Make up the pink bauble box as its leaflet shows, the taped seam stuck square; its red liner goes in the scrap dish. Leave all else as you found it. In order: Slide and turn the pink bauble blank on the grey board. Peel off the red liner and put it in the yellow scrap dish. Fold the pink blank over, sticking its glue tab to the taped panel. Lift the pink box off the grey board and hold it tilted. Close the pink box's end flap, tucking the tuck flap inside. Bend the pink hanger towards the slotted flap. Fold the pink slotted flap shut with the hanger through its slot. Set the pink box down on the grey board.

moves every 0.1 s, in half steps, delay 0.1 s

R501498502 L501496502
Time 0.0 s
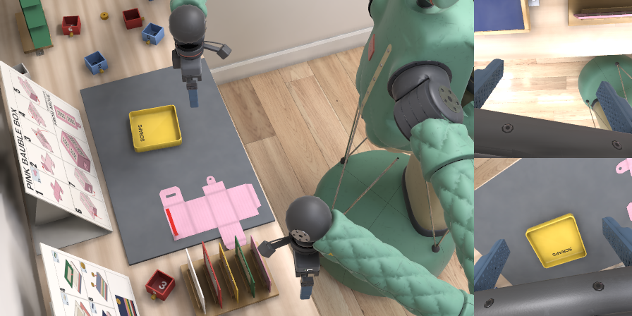C553 R471828557500600500506500400110e479788683 L533836432500600500494500600110e640836397

L492494502500500504500
L478490500498500514500
R504496503 L452484498497500529500
R504496503 L424474496496500545500
L406470496496500554500
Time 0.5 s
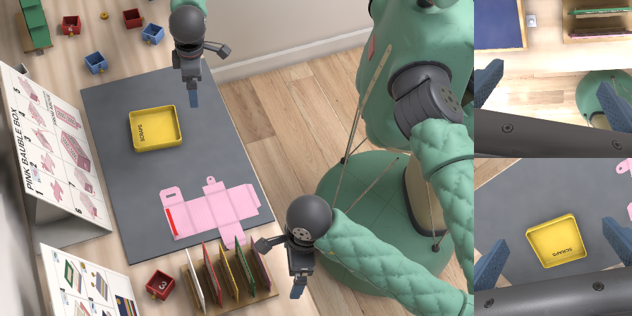C553 R471828557500600500506500400110e479788683 L525834432485599499494500600110e640836397

L401466494497500555500e497502499
L415470496496500549500
L443476498498500535500
L470486499499500521500
hold
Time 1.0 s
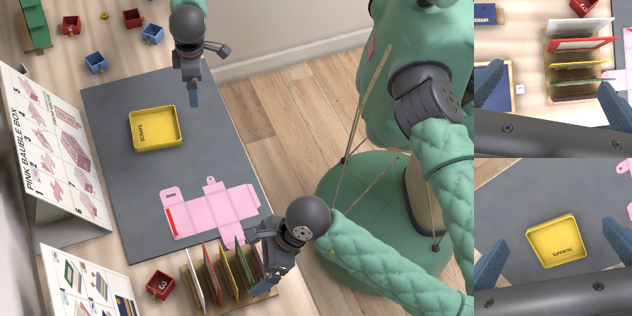C553 R471828557500600500506500400110e479788683 L505828431449586497494500600110e639837397

L499496503
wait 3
L504496503
L505494504
hold
hold
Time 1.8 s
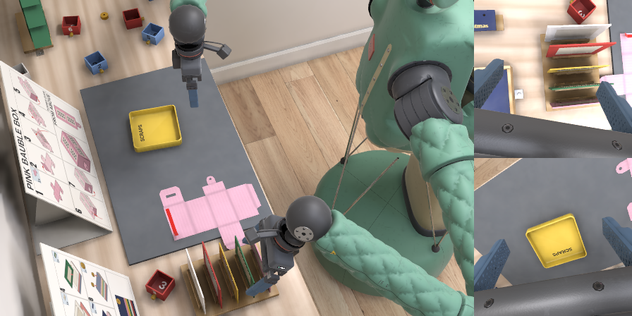C553 R471828557500600500506500400110e479788683 L504828431447585497494500600110e639838397

hold
hold
Le488504499
Le488514499
Le482518500
Le487518500
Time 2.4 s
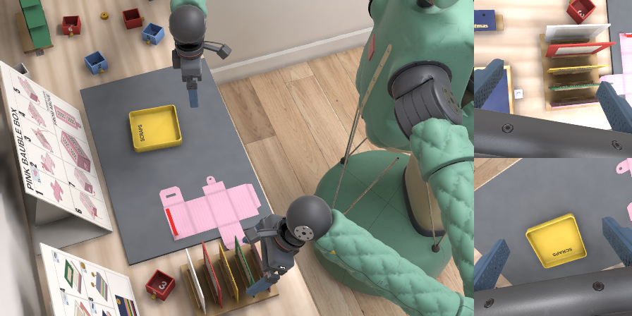C553 R471828557500600500506500400110e479788683 L504828431447585497494500600110e638840397

Le487518500
Le485518501
Le480520501
Le485520501
Le483520502
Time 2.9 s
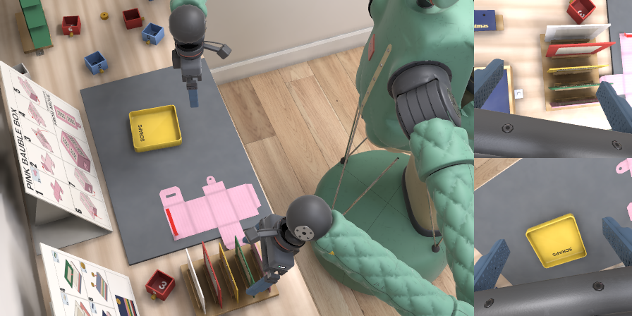C553 R471828557500600500506500400110e479788683 L504828431447585497494500600110e635846397

Le483520502
Le483522502
Le481522503
Le479524504
Le479524504
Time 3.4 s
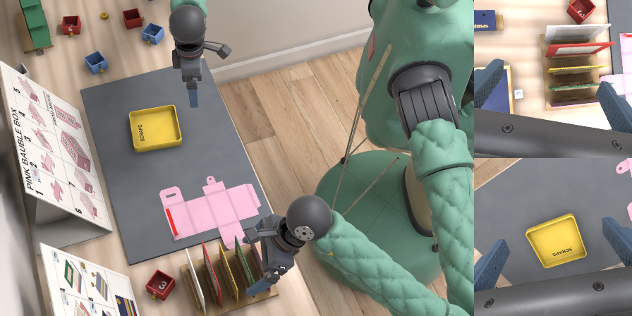C553 R471828557500600500506500400110e479788683 L504828431447585497494500600110e629854399

Le478524505
Le476526506
Le474528506
Le474530506
Le472530507
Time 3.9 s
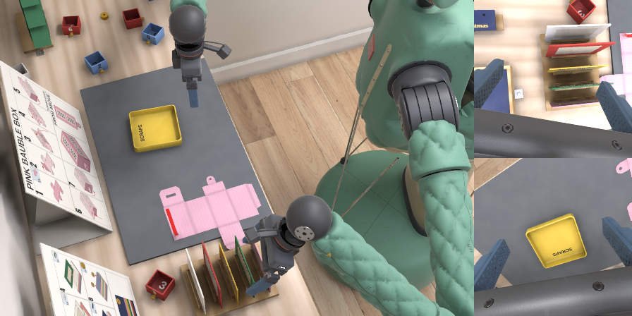C553 R471828557500600500506500400110e479788683 L504828431447585497494500600110e623862400

Le469530509
Le470532511
Le470530511
hold
hold
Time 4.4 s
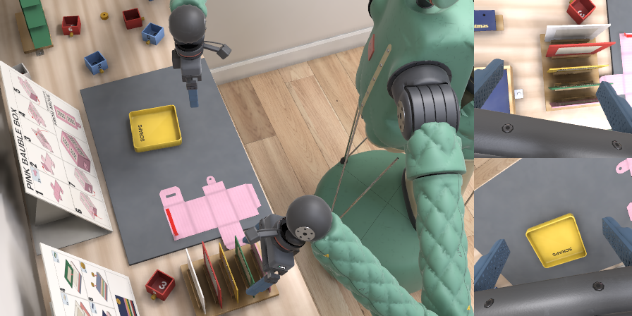C553 R471828557500600500506500400110e479788683 L504828431447585497494500600110e617869403

hold
hold
hold
B499500501
B493501504
B481502509
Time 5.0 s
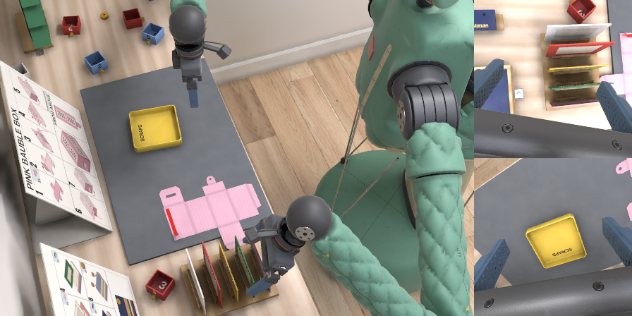C553 R471828557500600500506500400110e479788683 L504828431447585497494500600110e617870403

B468503515
L510492502 B456503522
B448504526
B441505530
B437505532
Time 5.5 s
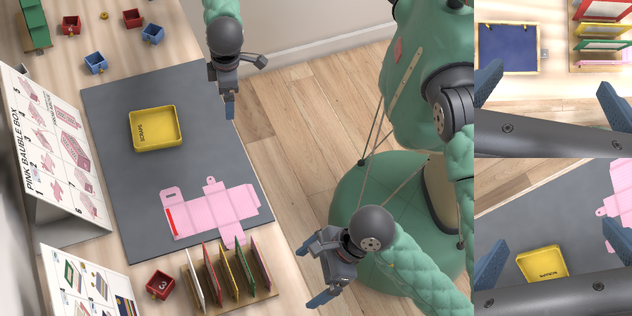C553 R499828544500600500515500401110e496787669 L544827421447585492485500599110e658870403

B436504533
B435504533
B440505530
B448504526
B456504523
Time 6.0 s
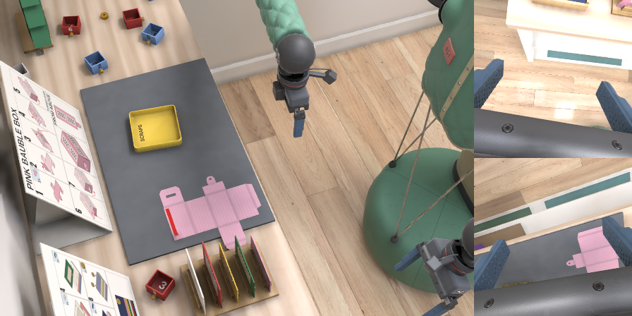C553 R537828531500600500525500403110e520788655 L595827413448585487474500597110e709869407

B467503518
B480502511
hold
hold
hold
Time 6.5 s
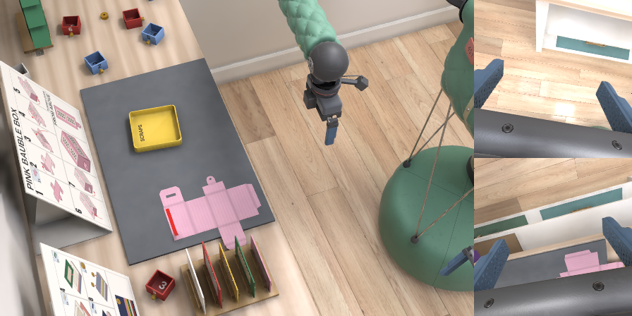C553 R548828527500600500529500404110e527788651 L610828412449585485471500596110e726869410

hold
hold
hold
hold
hold
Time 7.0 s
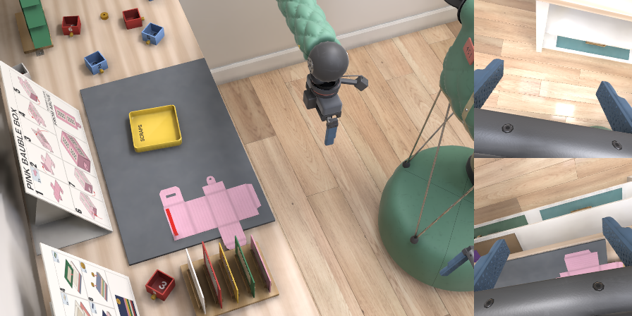C553 R548828527500600500529500404110e527788650 L610828412449585485471500596110e726870410

hold
hold
R491500509501500497494 L489500510498500505500e513482498
R478502518502500495478 L472504519496500509492e522472495
R454508533503500487500 L445510533495500516500e511476495
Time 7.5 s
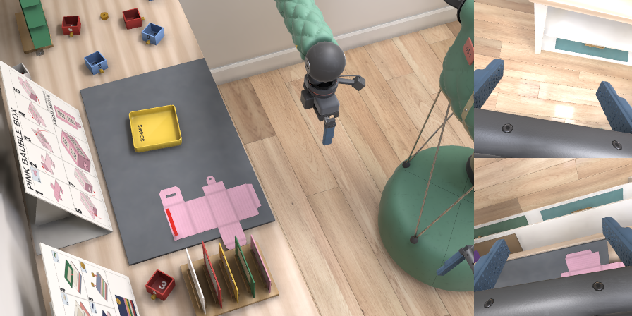C553 R547829528501600501529500404101e527788651 L608828413447584484471500596110e727869410

R434514543504500482481 L420514545494500523485
R423518551505500479500 L407520552491500527500
R419516552507500478482 L404520553489502528493
R419516552507500478500 L404518553491504527500
R423516551508500480483e498524519 L409514551491506522494
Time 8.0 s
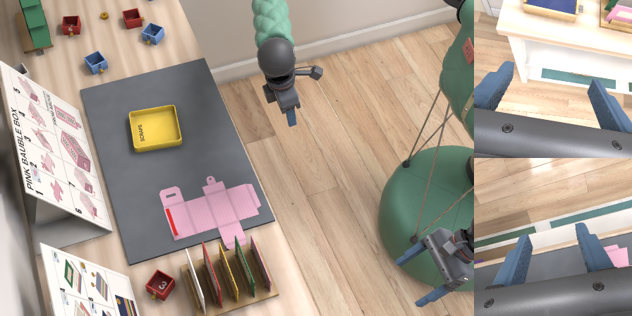C553 R528833540519598505529500404053e526797661 L585833424431570479471500596088e726863408

R438514541506500486500e501502511 L427508542492508515500
R456508529503500489500e503482501 L447504532495508507500
R467506523503500492500e502490499 L456502524497508504500
R465508524503500492500e499506498 L459502521496508502500
R464512525503500492483e497512495 L459502521496510500493
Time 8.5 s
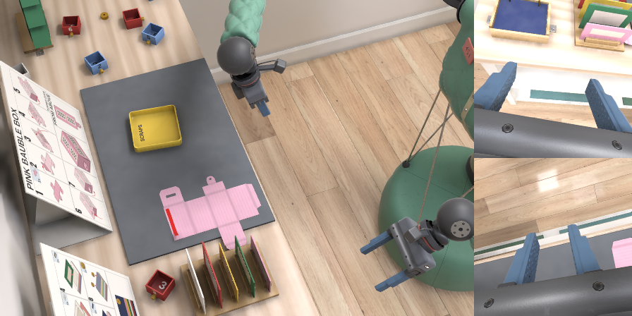C553 R513837549532594510529500404035e526797666 L567837434424562481478503597082e719846401

R467514523503500492500e499496494 L461500520495510498500e444520495
R472514521503500492500e502486490 L463500519496512497500e427568506
R472512519503500492500e499494489 L462500522495512496500e413586510
R472512519503500492500 L462500522495512496500e416570511
R465518524503500492489 L454498524495514494494e406566514
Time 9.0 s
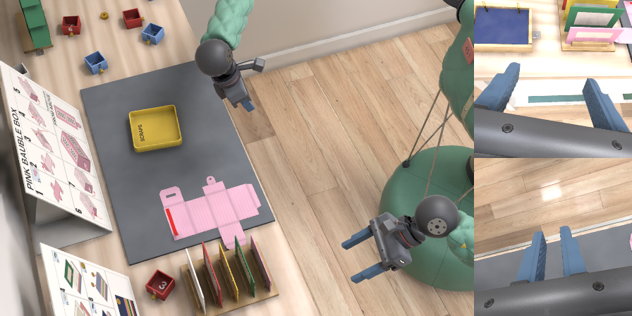C553 R504841554539591512529500404018e527796667 L556838439424564486488508599075e702857402

R461526529503500489500e497506486 L439498531492520488500e387558517
R454530533503500489495e497496481 L426498535490524485495e372544518
R462522526503500492500e496504479 L422498535490528480500
R476516519502500495500e494516480 L419498535490532476500
R488508511501500497500e495514482 L415494536488534472494
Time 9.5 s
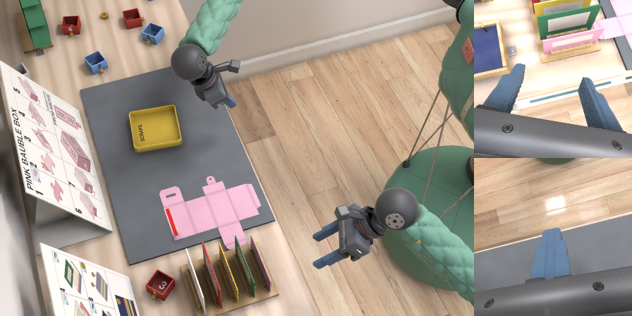C553 R495848560547587514529500404000e527796666 L539838446432573496510515598064e678865405

R495502507 L410494539486538469500
R500498504500500500500 L408492540485540467494
L405492539486542464500
L405494537486542464494
L405496537485542467500
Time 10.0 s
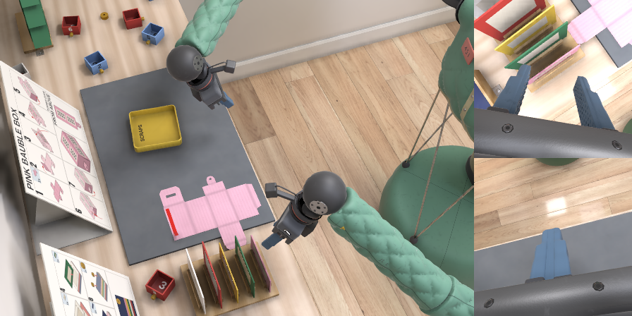C553 R493849561548587515529500404000e526796666 L512838457460592507553517583046e632856417

L405500539486540469495e373436558
L407504538487538471500e392408548
L406510536486536473494e405392546
L407518534488534477500e410390553
L410530535491532482494e410418566
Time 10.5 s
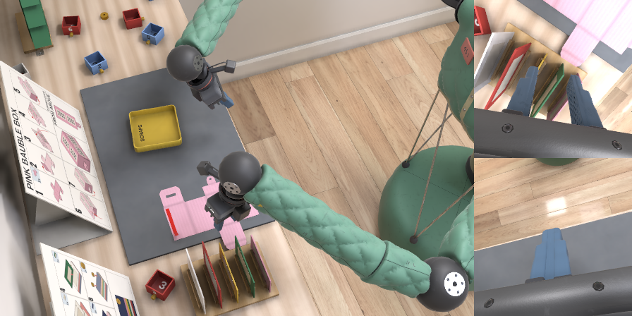C553 R493849561548587515529500404000e527796666 L486841467489599504582507557035e605832430

L413540533492528488500e414462578
L417548535494524492496e412488587
L417552535496524493500
L434542529497518495500
L456530520496512497500
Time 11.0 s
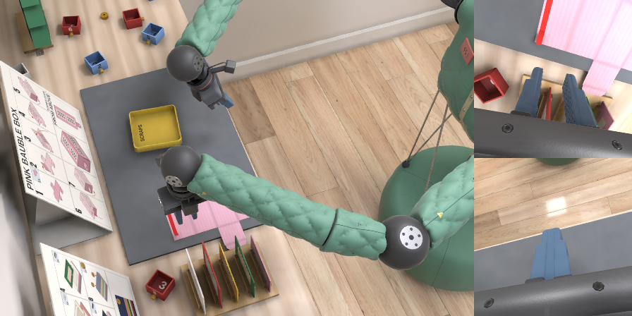C553 R493849561548587515529500404000e527797666 L466851475499600501593500538025e589825446

L478514509497506499500
L493506504
L500502500499500503497
hold
L503498501
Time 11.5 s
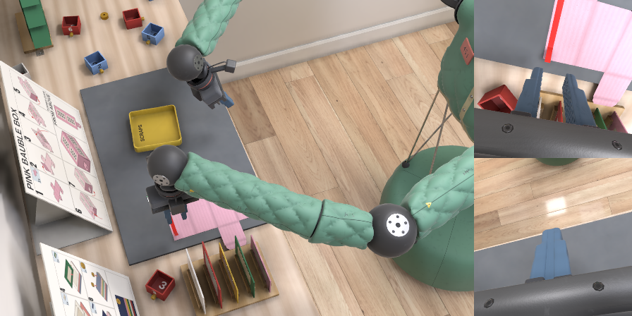C553 R493849561548587514529500404000e527796666 L461855477500600500594500534022e584825453

hold
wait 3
R504494500 L504496498
hold
hold
hold
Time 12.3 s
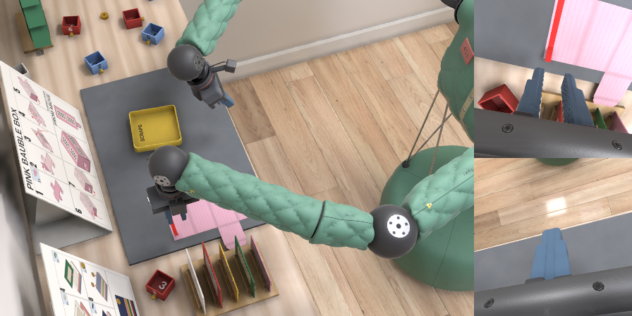C553 R494848561548587514529500404000e527796666 L462855477500600500594500534022e584825453

L501506502
L500518500
L497534499
L497548499502502499500
L496554500
L497550499
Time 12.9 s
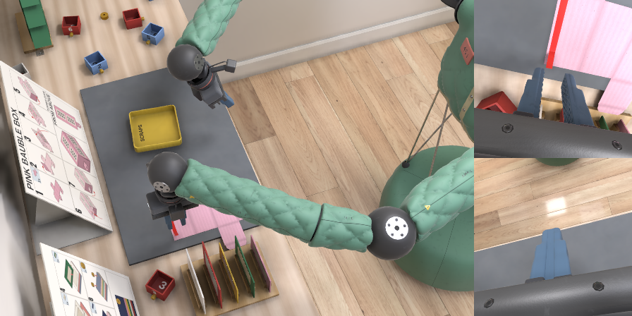C553 R493848561548587514529500404000e527796666 L461864476500600500594500533022e584830453

L500540500
L501530502
L501516502
L503510501
hold
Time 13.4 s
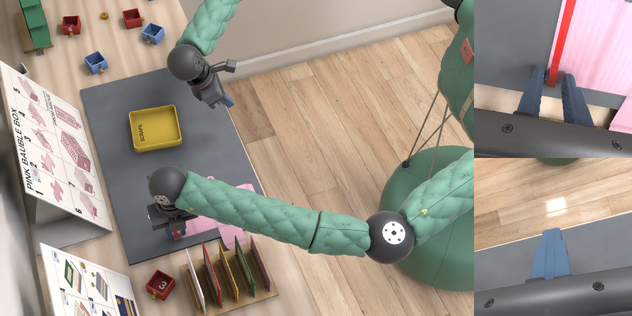C553 R494848561548587514529500404000e527796666 L460873476500600500594500533022e584834454

hold
L503496501500500500485
hold
hold
hold
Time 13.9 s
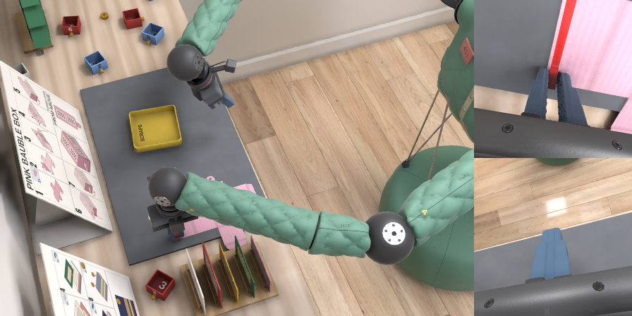C553 R493848561548587514529500404000e527796666 L460873476500600500594500533009e584835454

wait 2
L507496505500496500500e491496513
L516494510500488500500e496502506
L531492516500478500500
L543494523500470500500
L556492530500460500500
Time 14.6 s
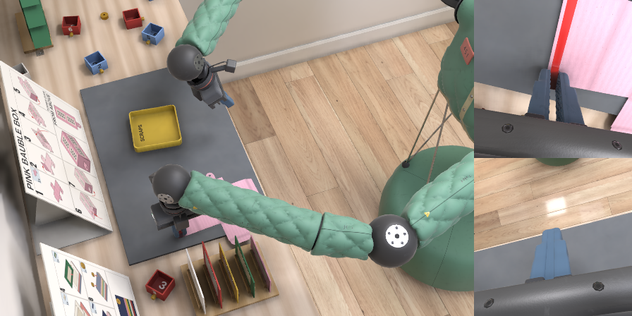C553 R494848561548587514529500404000e527796666 L464873479500600500590500544009e588836449

L566494536500452500500
L574498539500448500500
L576498540500446500500e529528474
L575496541502444499500
L573496542502444499500e525514478
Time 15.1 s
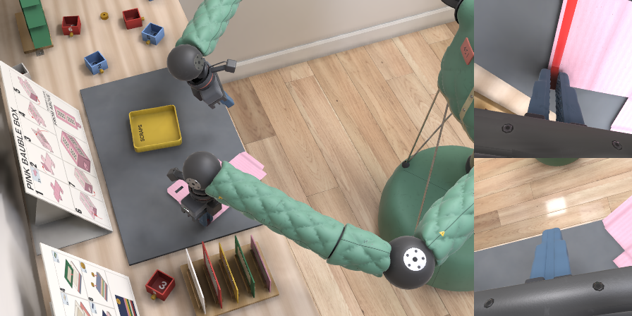C553 R494848561548587514529500404000e527796666 L480873487499600499566501575009e596842441

L575498542502444499500e527498473
L575496542502446499500e524498477
L575496541501446497500e524492477
L575496541501446497500e520492481
L573496542500446500500e522502482
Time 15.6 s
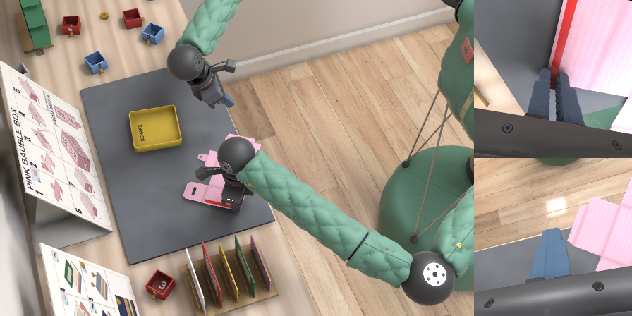C553 R494848561548587514529500404000e527796666 L499872497500600500521500598009e605842432

L570498541500448500500
L560500534502456499500
R502498499 L549500526502464499500e510502493
R503502487499500498500 L534500519502474499500e505484493
R503506471501500497500 L520498512500484500511e500480496
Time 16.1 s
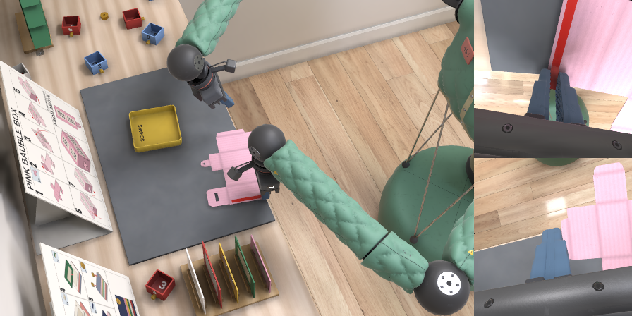C553 R494848561548587515529500404000e527796666 L516873506500600500478500598009e612842427

R503516445502500495500 L510498506
R503522422503500492500 L504496503
R505528408502500490500e493530380 L502490499
R506528405503500492500 L503482501500504500500
R511526407503500492500 L505468502495518503500
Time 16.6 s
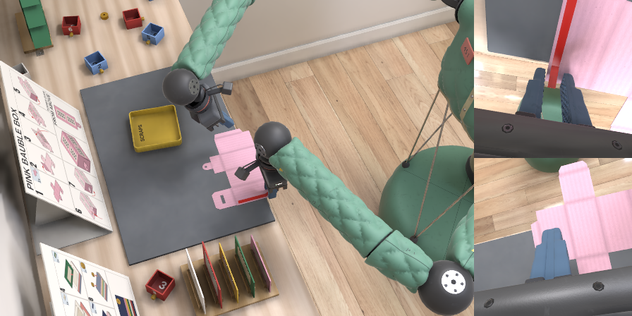C553 R494854545553583516529500404000e525800649 L519873507500600500471500596020e612839425

R515524416502500495500 L508462503488536506500
R523524426500500496500 L510468502477560512500
R528520436501500497500e512528418 L513478503470580515500e499468498
R532518448e510520432 L513484503468588516500e510466488
R535516453e510522445 L512484505468588516500
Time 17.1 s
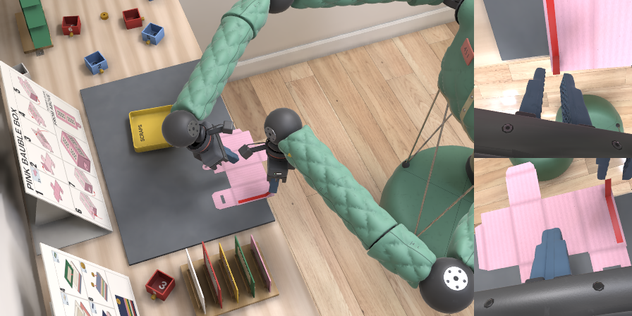C553 R498861523558580517529500404000e526807626 L521866507489599487513514598020e612832424

R535516455e510524445 L513486507468590516500
R532512461 L510484506468588516500
R526508471 L511486508470584515500
R516502483 L509484509473574514500
L508490512480558510500e530492480
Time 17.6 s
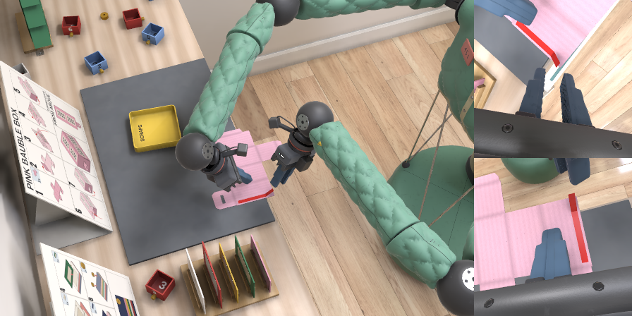C553 R505865511558580518529500404000e527809617 L523863508460589480572544553020e620825419

L505492506488536506500
L505496504493516504500
L502498504
L501498502500500500500
hold
